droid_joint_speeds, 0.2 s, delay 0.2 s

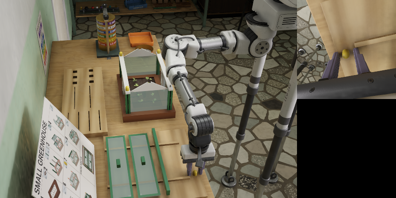R joints -1 94 -104 98 92 -76 9, 584 391 23, 1 -1 -100, 100 -1 1, 32. Torso joints 637. Base. Camera 906 1211 1013, -14 -78 -61, -99 17 1

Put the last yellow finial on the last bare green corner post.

[0.00, 0.00, 0.00, 0.00, 0.00, 0.00, 0.00, 1.00, 0.000, 0.000, 0.000, 0.00]
